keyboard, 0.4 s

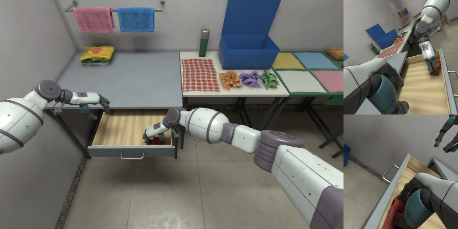R -99 838 521, -6 100 0, -100 -6 0, 30, tips 22 33 153, 30 84 154, 6 84 154. L -370 645 571, 11 99 7, -81 13 -57, 40, tips 22 -28 153, 30 -88 155, 6 -88 154. Base. Head 0 49. Camera 1543, 0 75 66, 100 0 0

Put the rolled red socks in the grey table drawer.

R> a34 r2 w8 j6 z2 thumb -1 -1 0
